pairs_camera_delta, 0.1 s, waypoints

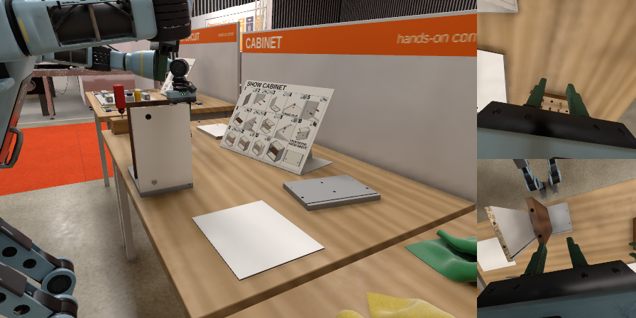R -234 -244 908, -16 95 25, -46 -30 84, 40. L -234 -167 1291, 0 94 33, -88 16 -45, 40. Base. Camera 1139, 1 -94 -33

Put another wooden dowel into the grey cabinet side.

R: position x=+0 y=+0 z=+0 rotation rx=+0.1 ry=+0.2 rz=+0.1 | L: position x=+0 y=+0 z=+0 rotation rx=-0.1 ry=+0.0 rz=+0.0 | base forward=+7 left=+30 turn_left=+0.0
